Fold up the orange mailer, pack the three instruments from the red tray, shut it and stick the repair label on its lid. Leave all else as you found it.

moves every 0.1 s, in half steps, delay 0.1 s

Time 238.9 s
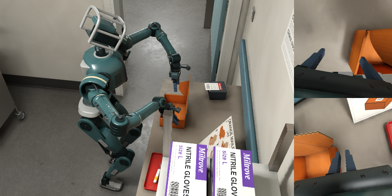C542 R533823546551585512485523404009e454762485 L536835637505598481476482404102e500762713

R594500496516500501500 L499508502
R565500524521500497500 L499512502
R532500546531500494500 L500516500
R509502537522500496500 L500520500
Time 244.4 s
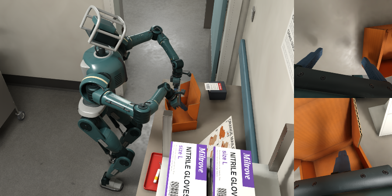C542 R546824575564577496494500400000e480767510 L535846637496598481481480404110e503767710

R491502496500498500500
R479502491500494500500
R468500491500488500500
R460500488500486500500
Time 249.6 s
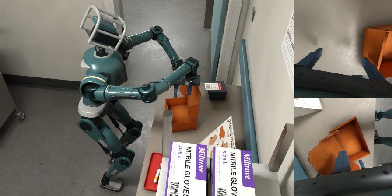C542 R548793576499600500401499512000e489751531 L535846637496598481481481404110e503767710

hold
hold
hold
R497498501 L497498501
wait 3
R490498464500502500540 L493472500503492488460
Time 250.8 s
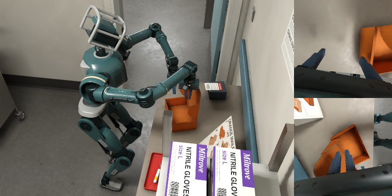C542 R544793564500600500401500515017e484751520 L532837636511598486487487402091e501763712

L478480454510480471460
L476492443510480471461
L476498438510480471500
L479500438508480469500
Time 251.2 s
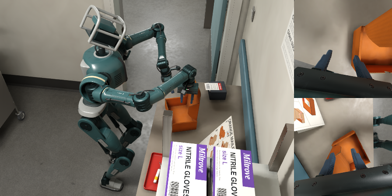C542 R543793558500600500401500517044e482751515 L528831628534594496499496400055e507759702

L486506442507480471500
L507534461505486482500
R500500500 L528562480504492491500
L537568496
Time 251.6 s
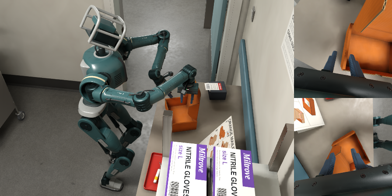C542 R543793557500600500401500517044e482751515 L527836616552585506512500401034e515764680

L533556501498500499496
L526538505
L517524504e499506497
L508512503
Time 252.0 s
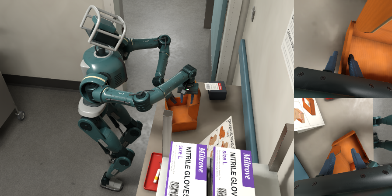C542 R543793557500600500401500517044e482751515 L533845616553585507513500401030e515769680

hold
L500500500
L500500500500500500470
hold
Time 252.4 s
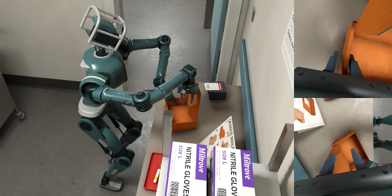C542 R543793557500600500401500517044e482751515 L534847616553585506513500401030e515769680

hold
hold
hold
hold
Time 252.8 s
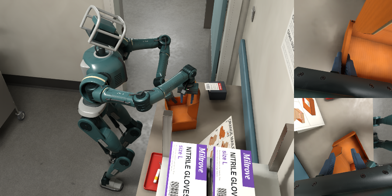C542 R543793557500600500401500517044e482751515 L534847616553585507513500401009e515769680

hold
hold
L499500504500508500500
L501500510500516500500
L500500514500524500500
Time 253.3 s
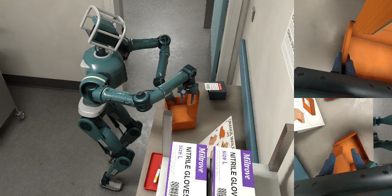C542 R543793557500600500401500517044e482751515 L533847617553585504507500400009e515768682

L502500516500528500500
L503500514500530500500
L501500513500528500500
L501500510498522499500
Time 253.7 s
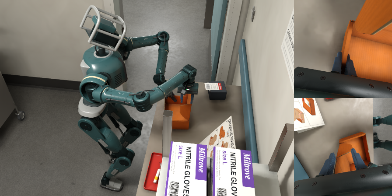C542 R543793558500600500401500517044e482751515 L534847620553585494489500401009e513766688

L501500506500516500500
L501500503500508500500
hold
hold
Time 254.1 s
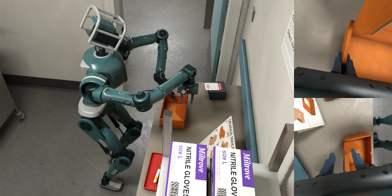C542 R543793557500600500401500517044e482751515 L534847621552585489479500402009e512765693

hold
R507500533
R512502568
R516502588
R514502579
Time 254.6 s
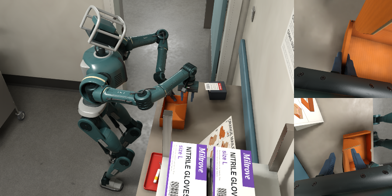C542 R544793564500600500401500517044e484751520 L534847621552585489480500402009e512765693

R508502549
R502502518
hold
R500500500501500498460
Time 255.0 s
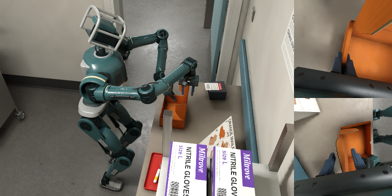C542 R546793575499600500401500517044e488750529 L534847621552585489480500402009e512765693

R500500500500500500460
R500500500500500500460
hold
hold
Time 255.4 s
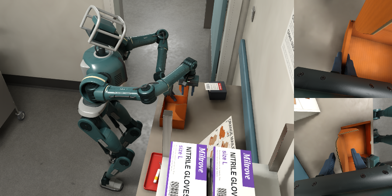C542 R546793575500600500401500517044e488750528 L534847621552585489480500402009e512765693

hold
R500500500500500500465
hold
hold
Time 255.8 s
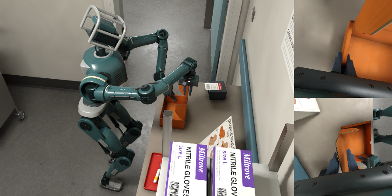C542 R546793575500600500401500517016e488750528 L534847621552585489480500402009e512765693

hold
hold
hold
R512502496497498483500
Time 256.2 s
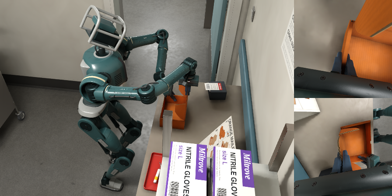C542 R546793575500600500402500517002e488750528 L534847621552585490480500402009e512765692

R523504494494498469500
R529506493492498461500
R532508492493498460500
R531512494492498458500
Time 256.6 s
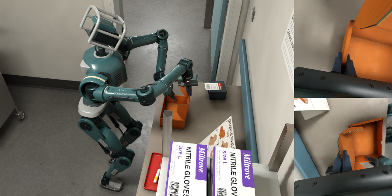C542 R550794575520598496404520517002e486750524 L534847621551585490480500402009e512765692

R531516494492498458500
R529520493492498458500
R526522493492498458500
R526522493493498460500
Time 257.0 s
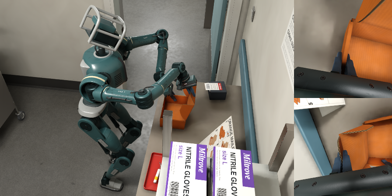C542 R556796574548587492414548515002e484750519 L534847621551585490480500402009e512765692

R526524493492498461500
R526526493492498461500
R526530493492498461500
R524530492493498464500
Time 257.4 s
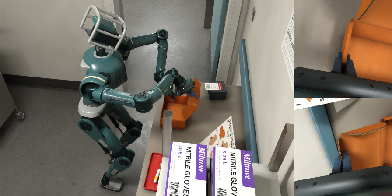C542 R561799573571569488432572512002e483753516 L534847621551585490481500402009e512765692

R524532492493500464500
R519530493493500464500
R516528494493498464500
R511524498494498469500e506522509 L500500500
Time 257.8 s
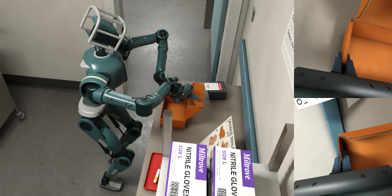C542 R565804572587546485454589508002e483760515 L534847621552585490481500402009e512765692

R507522500495498475500e514458533
R506520502496498478500e523404570
R507514497496498485500e517412569
R502508497499500494500e508458539
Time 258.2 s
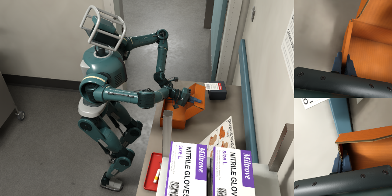C542 R567808572595528484473596505002e486754522 L533847621551585490481500402009e512765692

R501506496500500500500
hold
R488490499501500513500
R469468503506500528500
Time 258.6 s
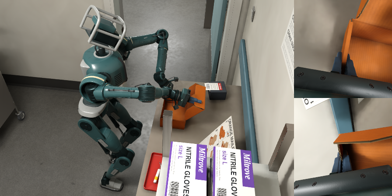C542 R567808572595527484473596505002e487748527 L534847621551585490480500402009e512765692

R447454508506498538500
R436452510508498539500
R430460511508498539500e458432479
R429468513506498538524
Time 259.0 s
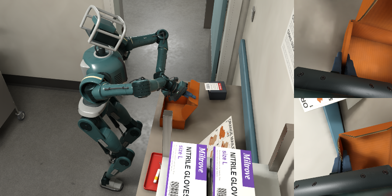C542 R555799573584552485449585509002e481736523 L534847621552585490480500402009e512765692

R447480510504498527500
R475492505502498511500
R496498499
hold
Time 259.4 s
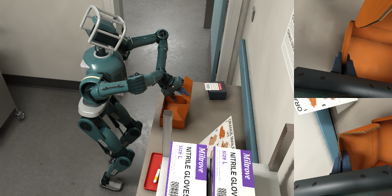C542 R546796575575565487436576511002e476728521 L534847621552585490480500402009e512765692

hold
hold
hold
hold
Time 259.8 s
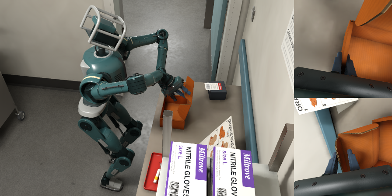C542 R547795575575565487436576511026e475728520 L534847621552585489480500402009e512765693

hold
R488498456 L500500500498500499521
R477496412502500501506 L497494501
R469504388501500506500e433502410 L479468503500500500500
R465514390502502511500 L460438507502500501540
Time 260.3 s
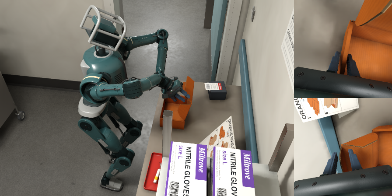C542 R543795560574566488435575511032e467728508 L532845621552585489480500402030e511764694

R461530397504504522500e434532415 L456424516501500503540
R458544400508504532500e438546423 L463428523500500507540
R457552402509504537500e442554432 L484454530501502520540
R456552403509504537500e445546446 L504482537503502531540
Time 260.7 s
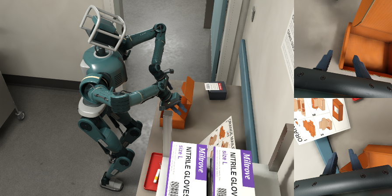C542 R536802541562577489424563515032e457734495 L525831625549587489479499402061e509757698

R455552405509504537500e450542457 L519500539502502537540
R455552405508504539500e456548461 L524504540502502537536
R455552405508504539500 L525506538502502537500
R453552404507504536500 L525508534502500537500
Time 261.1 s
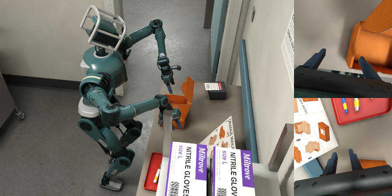C542 R527812521539592493410539521032e446744485 L528831633525596490479496402097e503753708

R453550404507504536500 L526520519502500537500
R455548405509504537500 L523528506501502534500
R457548406509504537500 L516522498500502522500
R458544412507504536500e502530497 Le508498488
